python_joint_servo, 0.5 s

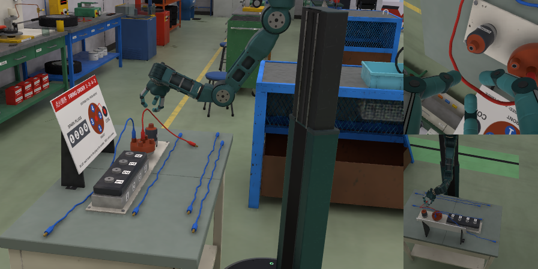R joints 19 26 87 -63 -98 -84, 495 -302 1065, 19 -47 -86, 58 76 -29, 30, tips 0 -24 152, 19 11 152, -22 13 153. Torso joints 831. Base. Camera 798 1685 1659, -24 -91 -34, -97 25 3
arm.servo_j([0.324, 0.450, 1.524, -1.093, -1.704, -1.468])
arm.gripper.move(0.030)
arm.move_thumb(0.000, -0.024, 0.152)
arm.move_index(0.019, 0.011, 0.152)
arm.move_middle(-0.022, 0.013, 0.153)
torso.move(0.831)
base.move(0.000, 0.000, 0.000)

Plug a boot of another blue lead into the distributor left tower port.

arm.servo_j([0.501, 0.309, 1.623, -1.274, -1.586, -1.642])
arm.gripper.move(0.031)
arm.move_index(0.020, 0.012, 0.152)
arm.move_middle(-0.021, 0.013, 0.153)
